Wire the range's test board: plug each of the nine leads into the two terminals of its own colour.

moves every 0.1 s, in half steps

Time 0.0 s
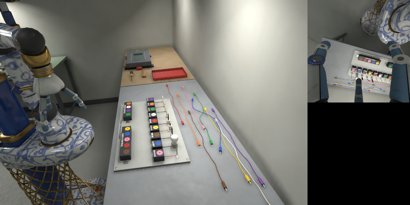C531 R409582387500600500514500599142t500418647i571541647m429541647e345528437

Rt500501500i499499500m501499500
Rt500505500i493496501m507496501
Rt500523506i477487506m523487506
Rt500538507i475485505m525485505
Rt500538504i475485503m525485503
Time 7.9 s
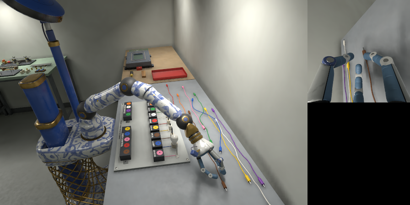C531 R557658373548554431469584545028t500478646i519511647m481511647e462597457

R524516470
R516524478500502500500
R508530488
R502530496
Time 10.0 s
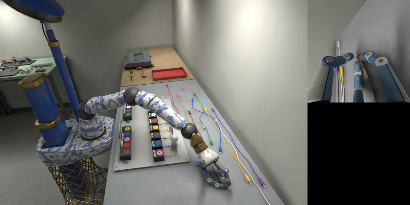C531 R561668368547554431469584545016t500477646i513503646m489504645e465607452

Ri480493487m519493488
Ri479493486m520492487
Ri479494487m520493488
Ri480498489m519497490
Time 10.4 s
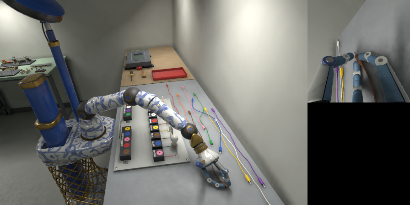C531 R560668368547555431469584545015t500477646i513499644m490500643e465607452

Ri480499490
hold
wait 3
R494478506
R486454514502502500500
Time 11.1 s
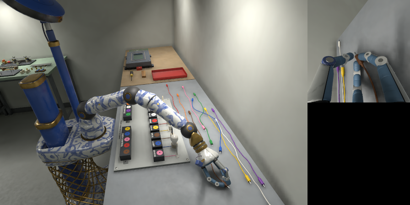C531 R560665369547555431469584545015t500477646i513500644m490500643e465606452

R474424526510514498500
R464406536520528498500e470438516
R452396552532540498500
R440398564542550498500
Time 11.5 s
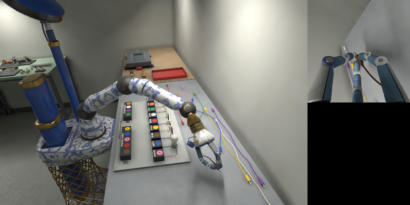C531 R551646377534565432483575564015t500477646i513500644m490500643e459593456

R428410574550556496500
R420426580558558492500
R414446584564556488500
R408462584570552486500
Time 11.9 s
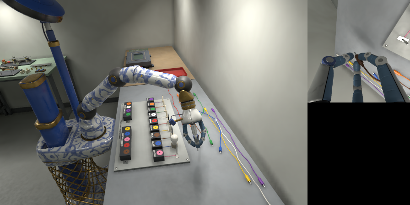C531 R534633395516588455518542589015t500477646i513500644m490500643e450582456

R404476588572548482500
R402488588574544478500
R400498592576538476500
R398508592574534474500
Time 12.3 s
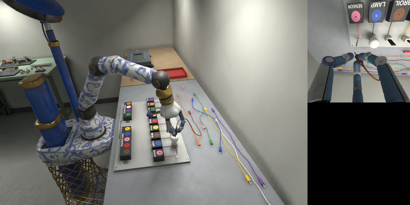C531 R514631414525597498547490588015t500477646i513500644m490500643e430566456

R398520592570530472500
R400532590564526470500
R414548578554520474500
R432560562542516480500
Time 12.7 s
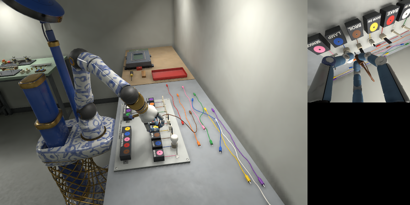C531 R495639433546584530554447566015t500477646i513500644m490500643e409557461

R458562538526510488500
R478552518512504496500
R492532506
hold
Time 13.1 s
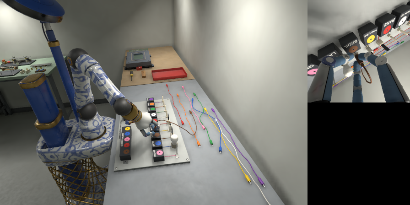C531 R491647436550579535553440559015t500477646i513500644m490500643e407557461

hold
hold
hold
hold
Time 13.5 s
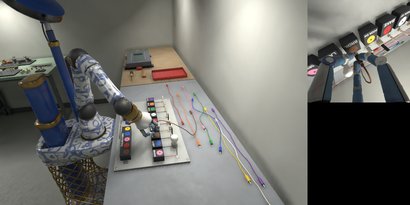C531 R491648436549579535554440559015t500477646i513500644m490500643e407557461

hold
R502500500
R504506502502500498500
R508510502
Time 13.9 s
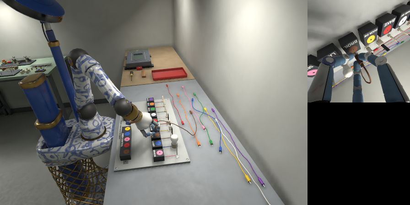C531 R492648437550579536553439559015t500477646i513500644m490500643e408557460

R506514502502500498500
R502512502
R500512500
R500512500
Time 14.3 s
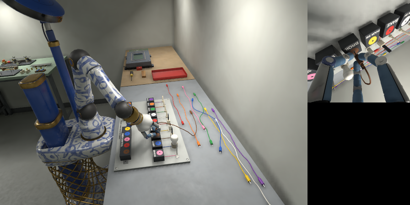C531 R493651437551578537553438559015t500477646i513500644m490500643e409557459

R500512500
R498510500
R500508500
R500510500
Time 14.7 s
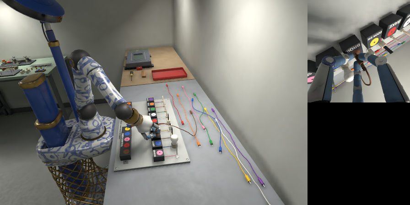C531 R493653437551578537553438559014t500477646i513500644m490500643e410558458

hold
hold
Rt500497502
Rt500496502
Rt500500503i499502498m501502498
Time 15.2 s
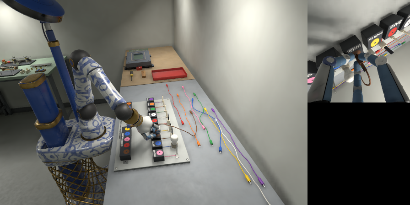C531 R492653437551578536553438559013t500479646i513500644m490500643e410558458

Rt500502503i510506499m490506499
Rt500503502i510506498
R502502502i510506498m490505498
Rt500497500i504502500m494503500
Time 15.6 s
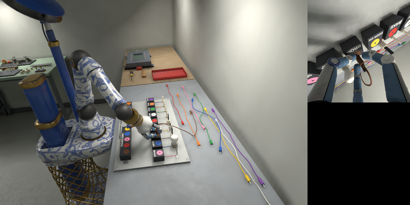C531 R492653437551578536553439559021t500484648i521505643m482505642e410558458

Rt500494499i500499501m498501501
Rt500491498i497498502m501499502
Rt500490498
Rt500491500m502499500
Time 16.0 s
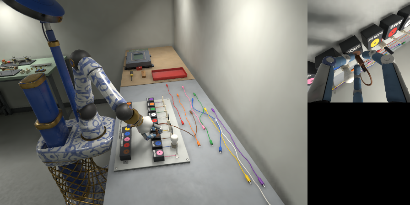C531 R493653437551578537553438559027t500480645i522505644m479507643e410558458

Rt500494503
Rt500498506
Rt500503506
Rt500506505
